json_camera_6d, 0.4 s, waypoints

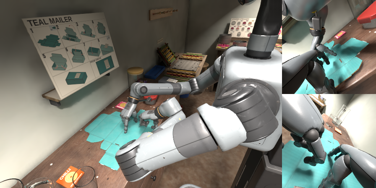R -63 185 914, 6 88 47, -65 39 -66, 62, tips 15 -7 123, 28 98 126, 6 45 63, -14 43 57. L 35 180 869, -10 84 53, 90 31 -32, 30, tips 17 -15 109, 27 -80 112, 6 -44 75, -13 -40 67. Base. Camera 626, -4 -87 -49
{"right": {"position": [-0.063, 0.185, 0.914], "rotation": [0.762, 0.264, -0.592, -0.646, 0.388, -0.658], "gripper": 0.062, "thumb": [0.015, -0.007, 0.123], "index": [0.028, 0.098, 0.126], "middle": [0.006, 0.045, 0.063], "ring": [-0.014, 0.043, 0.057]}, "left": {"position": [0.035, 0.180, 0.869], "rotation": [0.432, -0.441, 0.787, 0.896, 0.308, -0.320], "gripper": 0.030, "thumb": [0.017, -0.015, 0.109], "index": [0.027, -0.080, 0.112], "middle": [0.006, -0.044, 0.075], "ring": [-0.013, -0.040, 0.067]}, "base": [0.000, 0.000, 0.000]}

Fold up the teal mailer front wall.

{"right": {"position": [-0.060, 0.203, 0.926], "rotation": [0.764, 0.249, -0.595, -0.641, 0.399, -0.656], "gripper": 0.047, "thumb": [0.017, 0.010, 0.126], "index": [0.027, 0.086, 0.128], "middle": [0.006, 0.045, 0.064], "ring": [-0.014, 0.043, 0.057]}, "left": {"position": [0.032, 0.228, 0.829], "rotation": [0.435, -0.441, 0.786, 0.895, 0.309, -0.322], "gripper": 0.032, "thumb": [0.017, -0.014, 0.111], "index": [0.027, -0.080, 0.112], "middle": [0.006, -0.044, 0.075], "ring": [-0.013, -0.040, 0.067]}, "base": [0.000, 0.000, 0.000]}
